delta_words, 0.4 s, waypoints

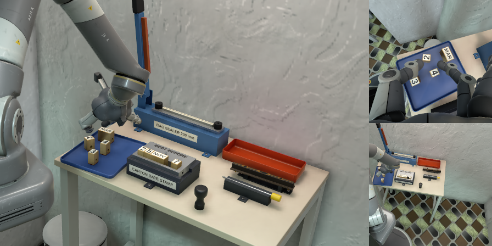R -199 800 1478, -37 78 50, 78 -3 63, 31, tips 0 -28 176, 30 124 157, 0 26 178, -30 124 157. Base. Camera 903, 3 46 89, 100 -7 0

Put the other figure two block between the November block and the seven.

R left 25 down 16 away 16 cw 3 tipleft 1 open 1t500500500i500500500m500499500r500499501 B500500500
